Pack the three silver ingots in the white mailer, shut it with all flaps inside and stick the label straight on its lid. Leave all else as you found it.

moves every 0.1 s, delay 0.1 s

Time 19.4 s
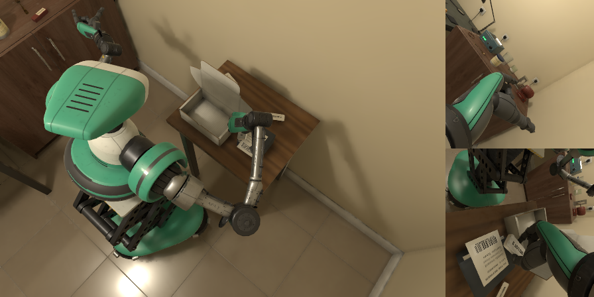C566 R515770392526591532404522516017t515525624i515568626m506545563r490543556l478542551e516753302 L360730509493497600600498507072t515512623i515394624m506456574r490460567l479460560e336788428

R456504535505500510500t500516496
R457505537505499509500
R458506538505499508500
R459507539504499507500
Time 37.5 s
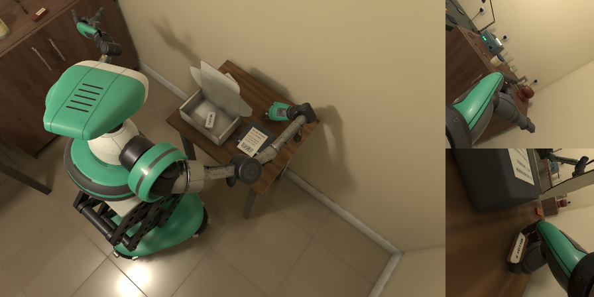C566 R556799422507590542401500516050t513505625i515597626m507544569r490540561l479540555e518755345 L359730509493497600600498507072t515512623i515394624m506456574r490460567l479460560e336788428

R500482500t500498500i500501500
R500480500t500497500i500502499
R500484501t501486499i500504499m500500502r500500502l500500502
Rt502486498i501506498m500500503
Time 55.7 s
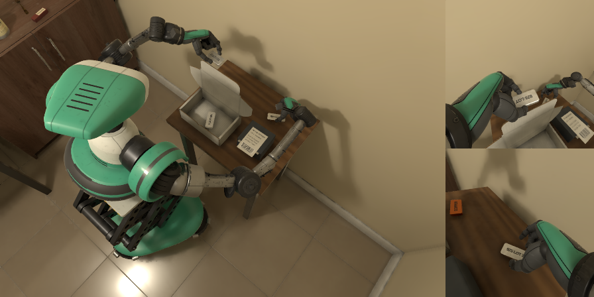C566 R558791422464593507517500599036t515512625i515582626m507544574r490540566l479539559e517760335 L490720439552577464428518433017t515475624i515431625m506455563r490458556l478458551e391747467

L492530458499495509500
L495539465499495508500
L498546474499494507500
L499551483500493506500
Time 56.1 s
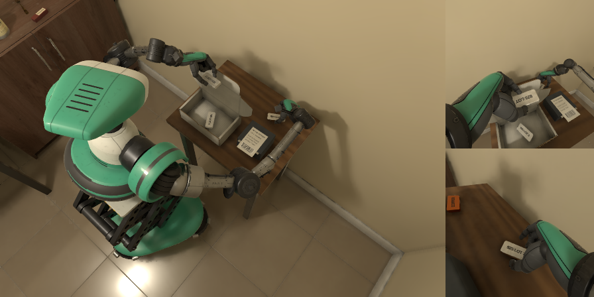C566 R558793422465593507517499599036t515512625i515582626m507544574r490540566l479539559e517761335 L486731421544583466431507428017t515475624i515431625m506455563r490458556l478458551e397746464

L498554492501492506500t503482496r500499500
L497554499501491506500e492518497
L496552503502489507500e495514497
L496549505503487508500e500512495
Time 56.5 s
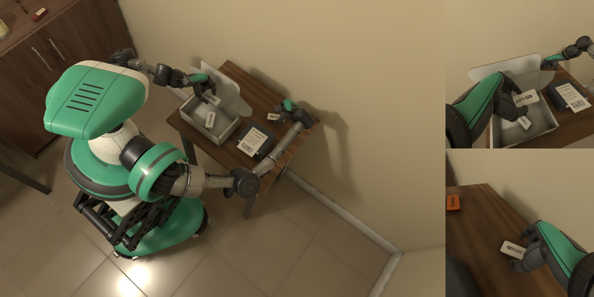C566 R558793422465593507517499599036t515512625i515582626m507544574r490540566l479539559e517761335 L486753417541587471439502421017t515475624i515431625m506455563r490457556l478458551e396755462

L496543505504485510500e507509492
L497536505505485510500e511506491
L498521503504490507500e509502494
hold
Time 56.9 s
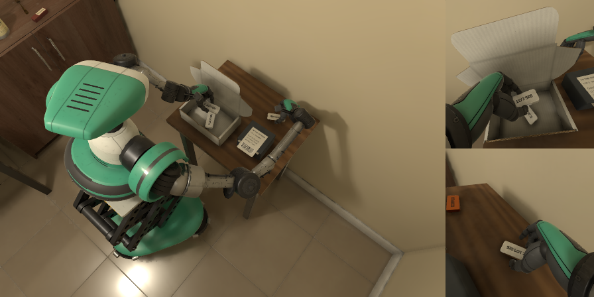C566 R558793422465593507517499599036t515512625i515582626m507544574r490540566l479539559e517761335 L484771420534592483456500410017t515475625i515431625m506455563r490457556l478458551e398759459

hold
L499498500
hold
hold
L500514499
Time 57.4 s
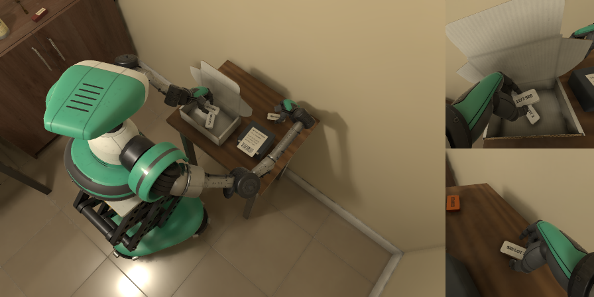C566 R558793422465593507517499599036t515512625i515582626m507544574r490540566l479539559e517761335 L484774420532594485459500409017t515475625i515431625m506455563r490457556l478458551e399759458

L499529499
L499539499
L499536499e488512499
L499529499
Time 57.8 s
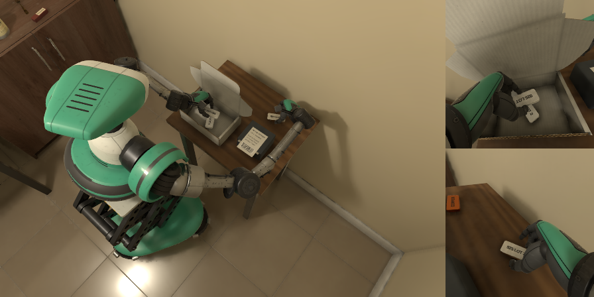C566 R558793422465593507517500599036t515512625i515582626m507544574r490540566l479539559e517761335 L484784420532594485459500409017t516475625i515431625m506455563r490457556l478458551e396763457

L499522500t501486496i502512497
L499514500t500495499i500504499
L499508500t500501500i500499500
L499503500t500502500i500499500
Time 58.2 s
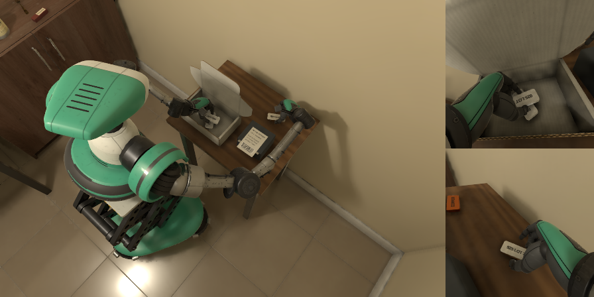C566 R558793422465593507517499599036t515512625i515582626m507544574r490540566l479539559e517761335 L484794420532594485459500409017t515475624i515430625m506455563r490457556l478458551e393766457

Lt500502500i500499500
Lt500502500i500498500
Lt500507500i500495500m500500502r500501501l500501501
Lt500510500i501491500m500501505r500502504l501502503
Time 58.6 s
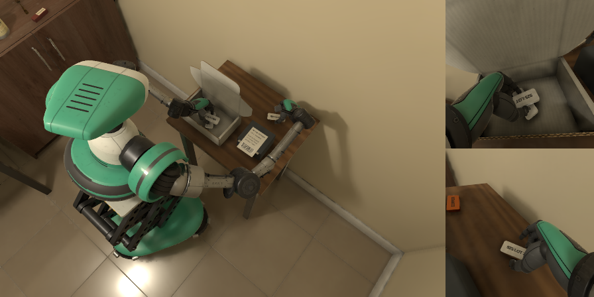C566 R558793422465593507517499599036t515512625i515582626m507544574r490540566l479539559e517761335 L484794420532594485459500409020t516477624i515428625m506455563r490457556l478458551e392766457

Lt499510500i500491500m500500506r500501503l501502505
Lt499507500i500492500m500500506r500501506
Lm500500505r500501505
Lt499501500i500500501m500501505r500501505l500500504
